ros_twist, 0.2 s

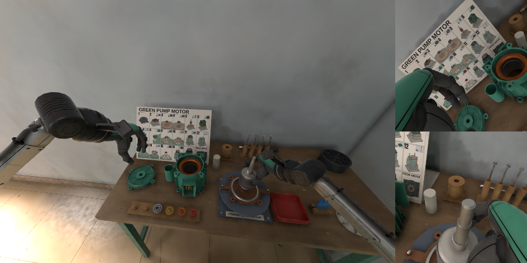R 486 -146 160, 1 48 -88, 100 -9 -4, 84, tips 15 -2 124, 24 96 125, 6 96 125, -10 40 66, -21 39 60. L 403 231 318, 1 0 -100, -99 14 -1, 36, tips 15 -21 125, 24 -72 125, 7 -72 125, -10 -40 66, -21 -40 59. Base. Camera 112 10 633, 80 9 -59, 11 -99 -1

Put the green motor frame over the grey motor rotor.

right_twist: {linear: {x: -0.002, y: -0.049, z: 0.110}, angular: {x: 0.00, y: 0.00, z: 0.00}}
right_gripper: {position: 0.084}
right_thumb: {thumb_x: 0.000, thumb_y: 0.000, thumb_z: 0.000}
right_index: {index_x: 0.000, index_y: 0.000, index_z: 0.000}
right_middle: {middle_x: 0.000, middle_y: 0.000, middle_z: 0.000}
right_ring: {ring_x: 0.000, ring_y: 0.000, ring_z: 0.000}
right_little: {little_x: 0.000, little_y: 0.000, little_z: 0.000}
left_twist: {linear: {x: 0.000, y: 0.000, z: 0.000}, angular: {x: 0.00, y: 0.00, z: 0.00}}
left_gripper: {position: 0.036}
left_thumb: {thumb_x: 0.000, thumb_y: 0.000, thumb_z: 0.000}
left_index: {index_x: 0.000, index_y: 0.000, index_z: 0.000}
left_middle: {middle_x: 0.000, middle_y: 0.000, middle_z: 0.000}
left_ring: {ring_x: 0.000, ring_y: 0.000, ring_z: 0.000}
left_little: {little_x: 0.000, little_y: 0.000, little_z: 0.000}
cmd_vel: {linear: {x: 0.000, y: 0.000}, angular: {z: 0.00}}
